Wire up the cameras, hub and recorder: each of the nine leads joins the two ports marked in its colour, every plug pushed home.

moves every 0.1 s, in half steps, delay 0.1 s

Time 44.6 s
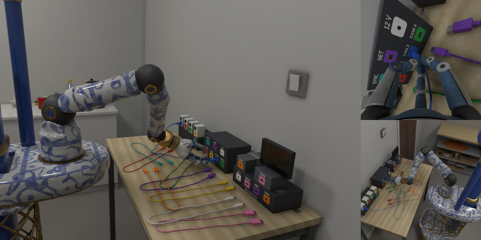C516 R533629550586548517452587491001t500493646i508505648m492505648e477534489

R513504493509472471500i490494494m510494494
R512504495509470471500m510493494
R516502499506480480500
R521498504505492491500
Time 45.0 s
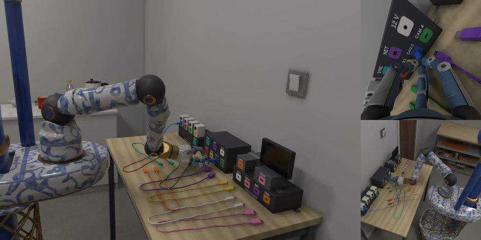C516 R533629549589531535472595489000t500495646i507505647m493506647e479542482

R522496509
R527496509
hold
hold
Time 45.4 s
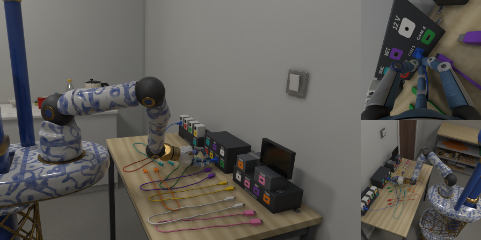C516 R535629549589529537473596490000t500495645i507505647m493507647e479543480

hold
R505500503t500502499i493494496m507493496
R495502497500500500500t500493500i501499498m499498498
R493502496t500484501i510505499m490504499
R491498495t500482501i514508500m486507500
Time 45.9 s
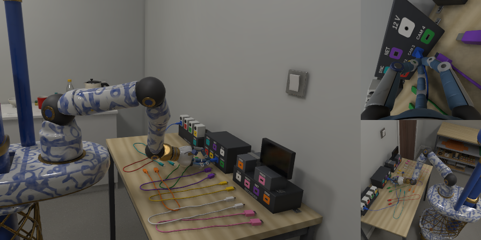C516 R534629549588529537473596490000t500494645i507504647m493505647e479543480

R483494493t500486501i514509500m486508500
R480488492i508505501m492504501
R478476491t500498500i503502500
R477468492500498500500
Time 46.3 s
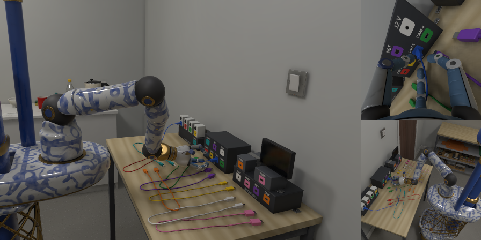C516 R531628548589529537473596490033t500476646i521512647m479512646e478542479

R480476499497492505500
R485490508494482511500m501500500
R483494520491466518500e472442490
R474494529484452526500
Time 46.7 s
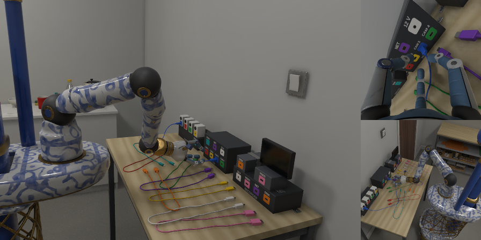C516 R526623548585533542470594486034t500475646i521512647m478512647e475534476

R466494534478444529500
R464496538474440529500
R467500537471440525500
R471500534471444521500
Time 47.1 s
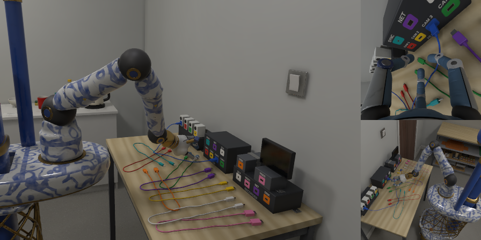C516 R519622556555554563464584459033t500475646i521512647m479512647e467521473

R478500525478458516500
R485500515486474509500
R494500508494486503500
hold
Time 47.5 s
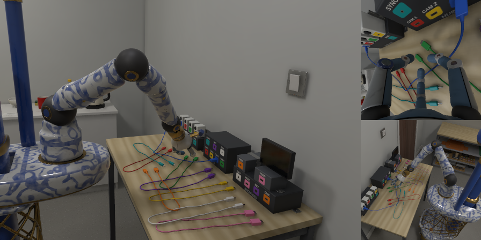C516 R513623562527570566473571435033t500475646i521512647m479512647e466522469

hold
hold
R512510511
R529520522500498500500
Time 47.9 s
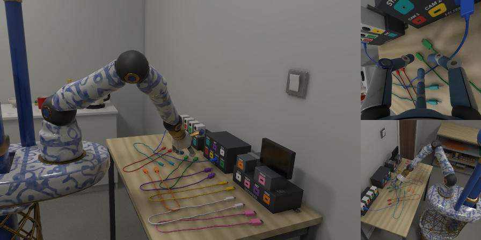C516 R513623562526570566474571435033t500475646i521512647m479512647e467523469

R542532531
R546536533
R533536524
R516532513
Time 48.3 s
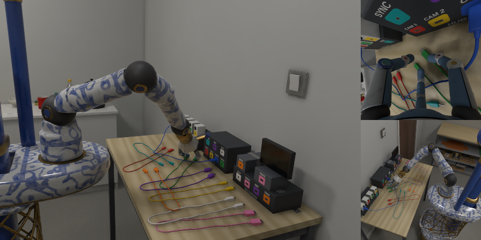C516 R522630569525571566474571434033t500475646i521512647m479512647e474534474

R504522505
R502514501
hold
Ri501504502m499505501
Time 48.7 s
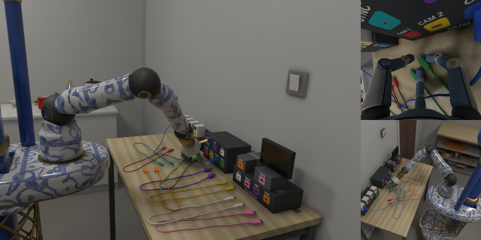C516 R523634569526570566474571435030t500475646i520509645m480508645e475536475

Ri502505502m498507502
R499508502i502506503
Ri502507503m498508502
R499508497500502500500i503508503m498509502
R501508494500504500500t500502500i499505502m501506502
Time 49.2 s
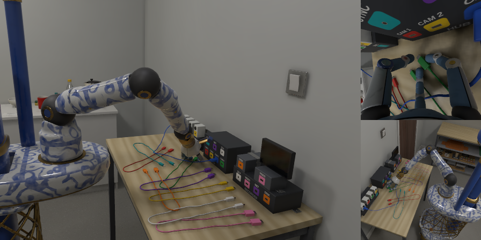C516 R523634569526570566474571435029t500475646i519508646m480508645e475536475

Rt500508500i494500501m507501501
R500510496t500512500i490498501m510499501
Rt500512500m511499501
R500508500t500503499i495501499m505502499
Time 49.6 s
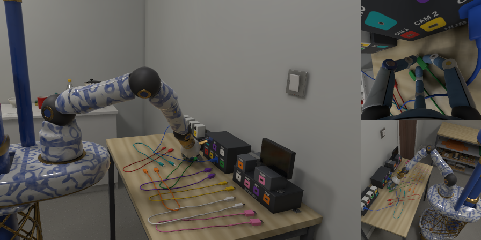C516 R523634568527570566473571435013t500486647i514503647m485503646e475535475

Rt500503497i491499495m509500496
Rt500506494i485497491m515498491
Rt500508495i483496491m516497492
Ri484497492
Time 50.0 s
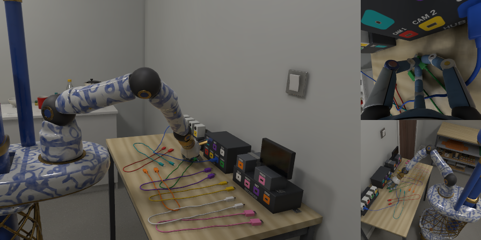C516 R523635569527570566473571435009t500491643i513502645m486501644e475535475

R500498500t500502499
R500492500i484497492m516498493
R500478500
R500464500m516498492
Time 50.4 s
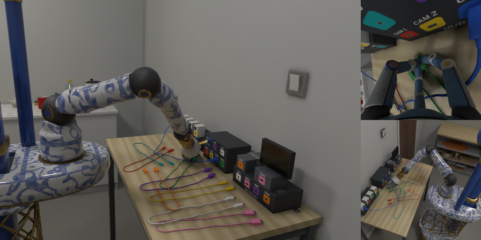C516 R523634569527570566473571435007t500493642i513501645m486501645e475535475

R499462502
R498470499
R498482499i483498492
hold
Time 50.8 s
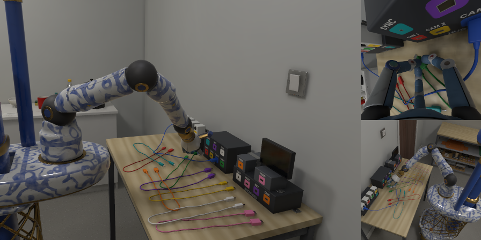C516 R523627569527570566473571435007t500493642i513501645m486501644e473530475

hold
hold
R503492490500508500500
R505482478500516500500m517499492
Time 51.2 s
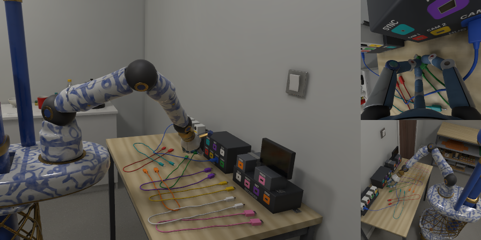C516 R523626568527570566473571435007t500493641i513502645m486501644e472530474

R506474458500528500500t500501500
R511470436500544500500t500500501
R514476417500558500500i483498491e455422539
R516488405498566499500
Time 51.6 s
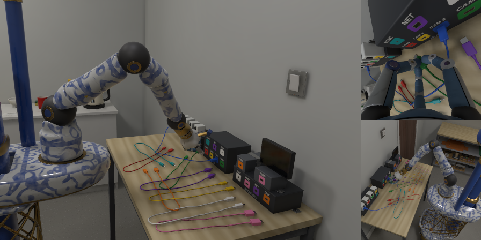C516 R526621557543570557457571445007t500493642i513502645m486502644e466517479

R520504405498564499500t500500499
R523514417499558497500
R530526448498542499500
R535532476498524499500
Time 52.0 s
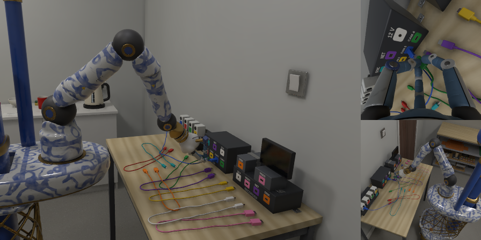C516 R531623538564570533437571469008t500492642i513502645m486502644e461508487

R537530499498512499500
R533522510
R524512510
R514504507t500500501
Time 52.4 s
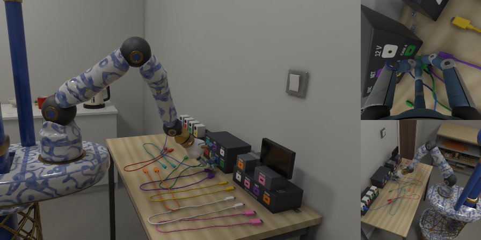C516 R538629538566570527435571473008t500492641i513502644m486502644e466513492

R507500504
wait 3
R500500500
Ri482498491
hold
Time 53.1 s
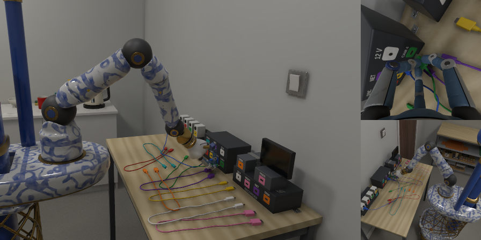C516 R540629538566570527435571473008t500492642i513502644m486502644e467514493

hold
R504500502500498500500m518499491
R507500504502496501500
R509500505503496499500
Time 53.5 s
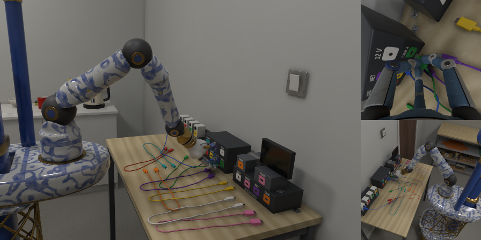C516 R540629539566570527435571473007t500493642i513502645m486502644e467515493

R509498505
R512498504501498498500
R512500504
R510500503
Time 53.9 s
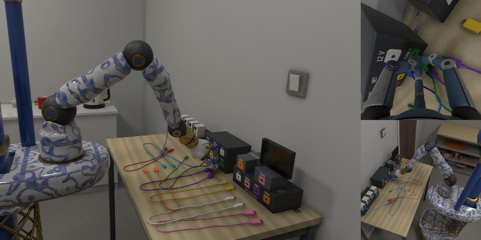C516 R542629540566569529436572472007t500493642i513502645m486502644e468516492

R509500505
R511500506i483498492
R512500504
hold
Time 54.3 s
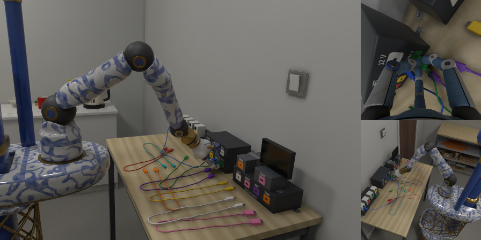C516 R544629540566569530436572472008t500493642i513504645m486502644e468517492

Rt500502498i485495492m515497492
R507500504
hold
Rt500502499i483493490m518495491
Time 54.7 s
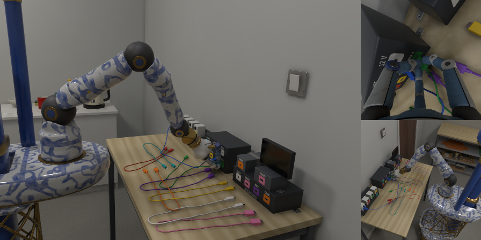C516 R544629541566570530436572472007t500494641i512504644m485503644e468517493

Rt500503499i481492489m520494490
R510500503t500503498m520494489
R512500504t500503498m521494489
R512500506
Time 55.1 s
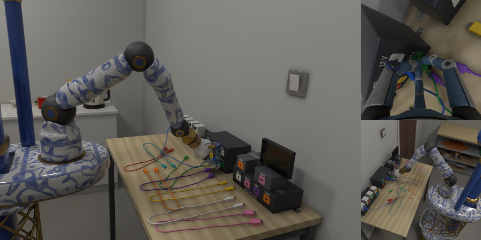C516 R545629541566570530436572472006t500495640i512504644m485503644e468517493

hold
R509502505t500502499i480493489
hold
hold
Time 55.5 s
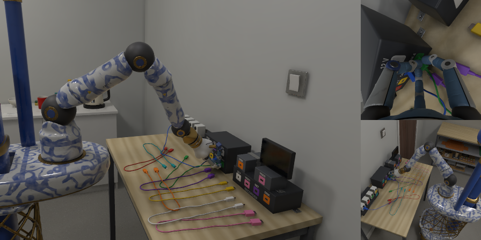C516 R545629541566570529436572472006t500495640i512503644m485502644e469517493

R508502502
R510504503
hold
hold
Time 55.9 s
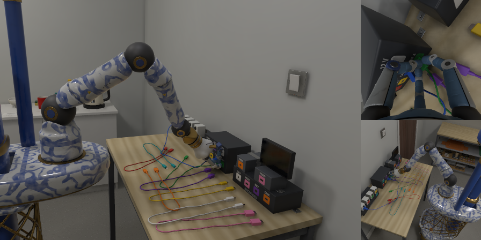C516 R546629541566569530436572472006t500496640i512503644m485503644e469517493

R505504503t500501500i489496495m511497495
R502504501t500501500i499500500m501500500
R500504500t500499500i501501500m499500500
Rt500498500i501501500m499501500
R500504500t500497500i501501500m499501500
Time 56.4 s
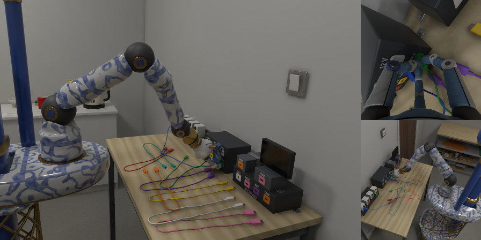C516 R545629541566569530437572472008t500495640i514504645m484503645e469517493

R498502499t500497500i502502500m498502500
R496502500t500489504i506506501m495506501
R494498499t500483505i506507501m495508501
R491494495t500485506m497506502
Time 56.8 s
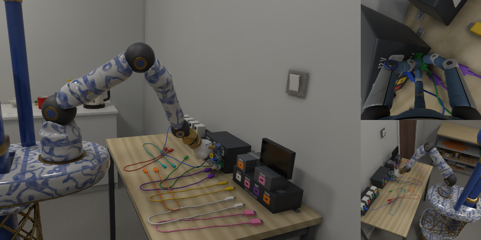C516 R545629541566569530436572472014t500491641i516506645m482505645e469518492

R484488492t500492503m499504501
R478476491i501502501m500502501
R472466492e473462500
R474466502500496500500t500500501
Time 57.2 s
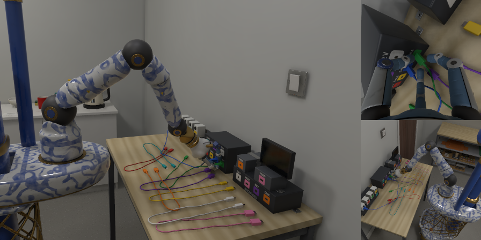C516 R542626539566569530437572472032t500476646i521511646m479511646e466514491

R471472516499492502500
R454470537499484502500
R429466558500476500500
R407476573499470502500
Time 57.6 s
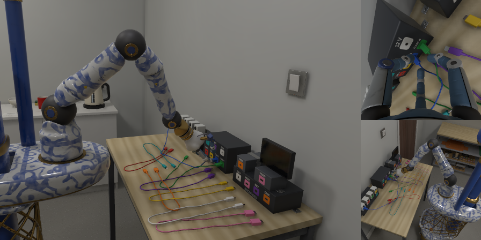C516 R534619543564570534438572468032t500476647i521512647m479512646e461507492

R395488585499464502500t500499500
R389498591499462502500e484486521
R390504589499462502500e491492529
R398514582499466502500
